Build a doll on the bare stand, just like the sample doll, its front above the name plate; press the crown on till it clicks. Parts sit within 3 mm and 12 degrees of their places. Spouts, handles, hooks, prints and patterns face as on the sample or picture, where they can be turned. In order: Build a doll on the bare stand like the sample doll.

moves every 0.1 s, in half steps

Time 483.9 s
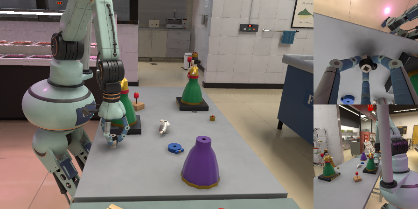C520 R462614463500600500523500597029t500479646i520512646m480511646e443475501

R500488500
R500474500500502500500
R501454502500510500500
R502434504500520500500
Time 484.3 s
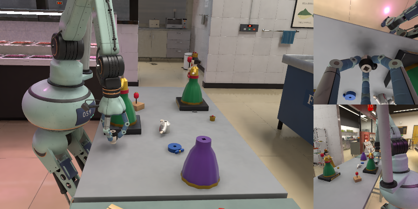C520 R462608463500600500526500596029t500479646i520512646m480511646e441472505

R501422506500528500500
R500414509500534500500
R500414513500538500500
R501414517500538500500
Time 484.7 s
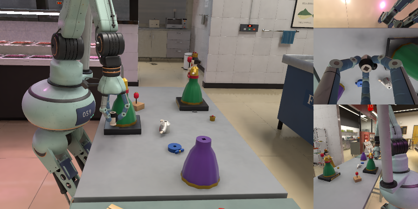C520 R462590465500600499549500587029t500479646i520512646m480511646e433462516

R503416521500538500500
R504416527502538499500
R504418531502538499500
R503422536500538500500
